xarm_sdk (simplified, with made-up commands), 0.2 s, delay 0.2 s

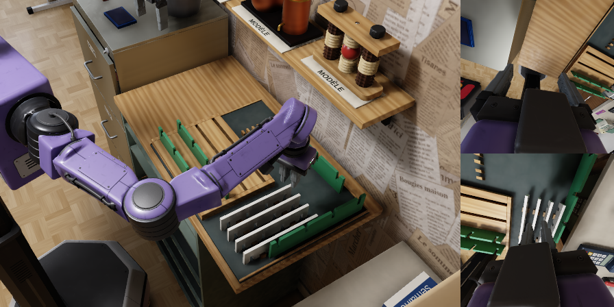R 461 -576 157, 11 2 -99, 18 -98 0, 18. L 537 40 284, 0 0 -100, 0 -100 0, 94. Base. Camera -134 -987 1019, 47 49 -74, 72 -69 0
right.set_servo_cartesian([461.0, -576.4, 156.9, -179.7, -6.3, 10.1])
right.set_gripper_position(159)
left.set_servo_cartesian([536.9, 40.4, 283.8, 179.9, -0.1, 0.0])
left.set_gripper_position(850)
base.move(0.0, 0.0, 0.0)

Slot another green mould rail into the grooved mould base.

right.set_servo_cartesian([475.3, -650.8, 131.4, -180.2, -1.1, -8.7])
left.set_servo_cartesian([536.7, 40.2, 283.8, 179.9, 0.0, 0.0])
base.move(-0.2, 0.0, 0.0)
